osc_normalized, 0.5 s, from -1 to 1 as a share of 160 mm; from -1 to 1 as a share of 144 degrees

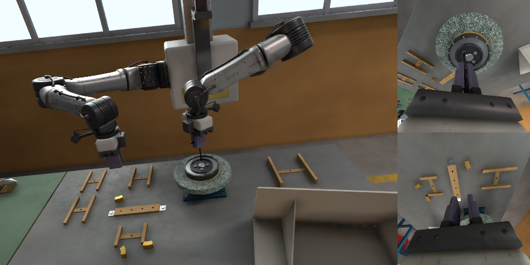R 450 -350 181, 0 0 -100, -100 0 0, 19. L 414 -81 180, 3 -3 -100, 86 52 0, 5. Base. Camera 1127 -141 627, -87 8 -49, 14 99 -9

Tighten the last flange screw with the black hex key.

[0.000, 0.000, 0.000, 0.000, 0.000, 0.000, 0.60, -0.011, 0.002, -0.001, 0.000, 0.000, -0.421, 1.00, 0.000, 0.000, 0.000]
